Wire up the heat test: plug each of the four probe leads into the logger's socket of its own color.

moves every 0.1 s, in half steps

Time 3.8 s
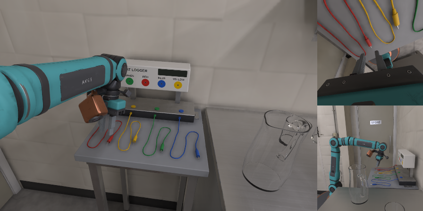C530 R452602380488596473590500457029

hold
hold
R499498498
R499504498
R499510496498500501495
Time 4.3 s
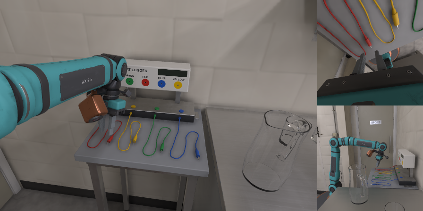C530 R452602380488596473590500457029

R499520496497500503500
R499528498493500504500
R503534503491500505500
R507536509489500505500
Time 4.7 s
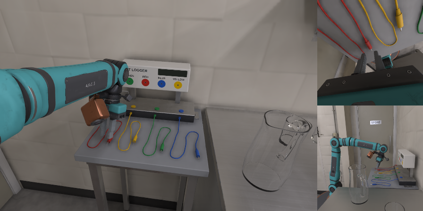C530 R452606380486594470590500457024

R508534512489500505500
R508530514489500505500
R509522516491500505500
R509514516
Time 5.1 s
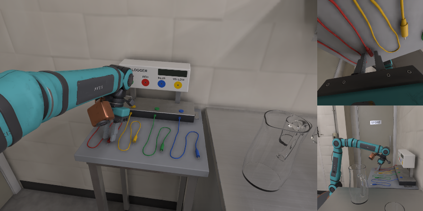C530 R454612383483592464590500457024

R507508511
R505504505
hold
hold
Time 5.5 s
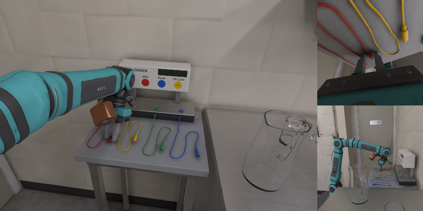C530 R454613385483592464590500457024

R499498498500500500477
hold
R499498498
hold
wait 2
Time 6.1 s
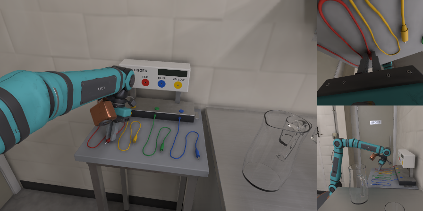C530 R454613385483592464590500457011

R501492498
R501484498500502500500
R499464498500506500500
R499446498500514500500
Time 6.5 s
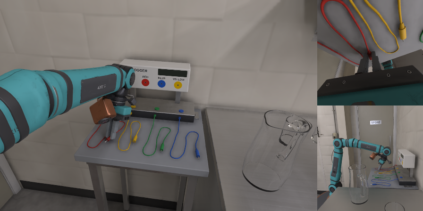C530 R454610385482591464590500456011

R496428499500536500500
R494420502501564502500
R493414504501594502500
R492412508501618502500
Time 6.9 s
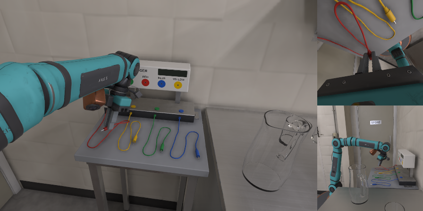C530 R454600385473592470574500432011

R494412510501632502500
R497410511501638502500
R508410521502642501500
R519412532502644501500
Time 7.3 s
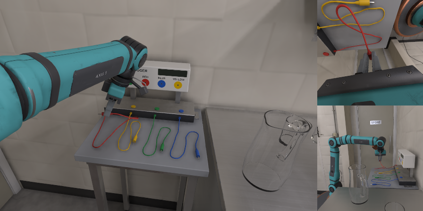C530 R454584388460592500499499400011

R540424549502644501500
R559438563502644501500
R572460573502644499500
R580476578502644499500
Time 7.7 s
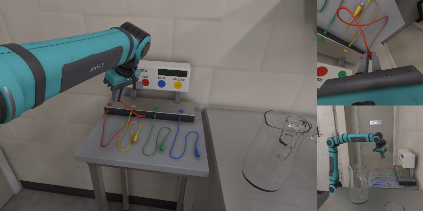C530 R462576398471592528428499430011

R583488577504642499500
R585494576503634497500
R583496575503614497500
R578496574503590497500
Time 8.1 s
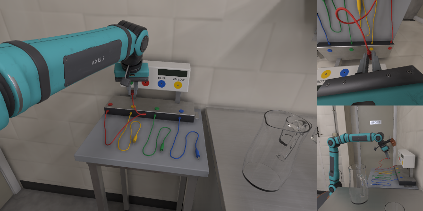C530 R474575408494592539401499487011

R563498563503558497500
R547498549501532498500
R527498532
R515498519
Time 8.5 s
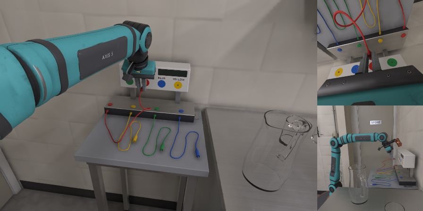C530 R483575418504592540401499512011

R507496511
hold
hold
hold
hold
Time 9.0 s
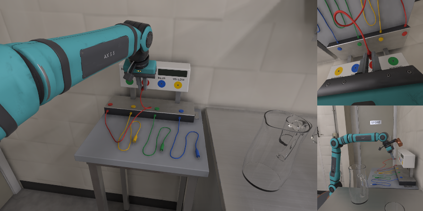C530 R483575419505591540401500513011

R499498504
R501498510502500499500
R501496520
R503496524
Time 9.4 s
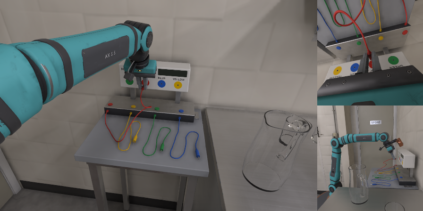C530 R484575421505591541401500513011

R503496524502500499500
R502496522
R500496516
R501496512
